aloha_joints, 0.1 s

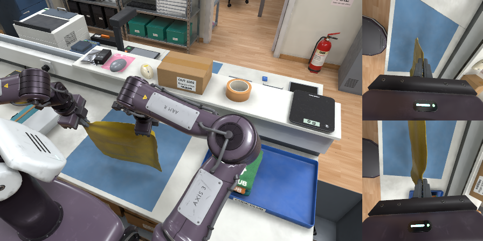R joints 125 16 -102 101 -70 16 73, 489 35 311, 29 17 -94, 91 24 33, 2. L joints 149 64 -121 131 -84 14 -103, 426 262 311, 34 2 -94, 91 24 34, 2. Torso joints 784. Base. Camera -15 -320 975, 64 28 -72, 40 -92 -1
[2.599, 1.113, -2.115, 2.280, -1.462, 0.251, -1.798, 0.02, 2.190, 0.284, -1.775, 1.762, -1.220, 0.284, 1.271, 0.02, 0.784, 0.000, 0.000, 0.000]

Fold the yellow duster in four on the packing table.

[2.605, 1.111, -2.106, 2.275, -1.472, 0.256, -1.802, 0.00, 2.198, 0.283, -1.770, 1.761, -1.226, 0.283, 1.270, 0.00, 0.784, 0.000, 0.000, 0.000]
